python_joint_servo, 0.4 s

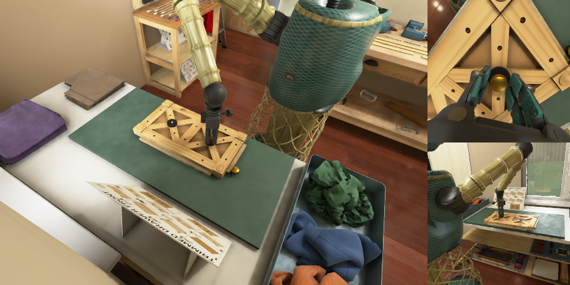R joints 126 26 38 121 -74 -47 -61, 612 -96 87, 0 0 -100, 72 70 0, 41. Torso joints 614. Base. Camera 1118 338 825, -50 -41 -76, -69 72 7
arm.servo_j([2.196, 0.453, 0.665, 2.108, -1.290, -0.820, -1.063])
arm.gripper.move(0.041)
torso.move(0.614)
base.move(0.000, 0.000, 0.000)

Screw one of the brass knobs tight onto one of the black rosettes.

arm.servo_j([2.134, 0.524, 0.751, 2.112, -1.360, -0.901, -1.881])
torso.move(0.613)
